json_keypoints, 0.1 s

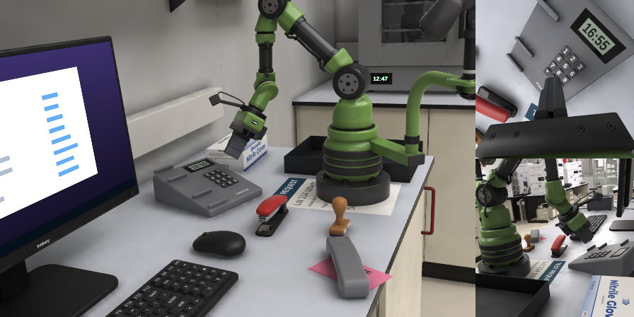R 256 -140 113, 57 5 -82, -8 -99 -12, 0. Camera 673 1118 477, -31 -91 -28, -94 34 -6
{"arm": {"points": [188.1, -146.3, 211.1, 257.2, -130.0, 113.8, 255.5, -149.8, 111.3]}}

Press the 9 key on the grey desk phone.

{"arm": {"points": [188.0, -149.0, 208.9, 257.4, -133.6, 111.7, 255.6, -153.4, 109.3]}}
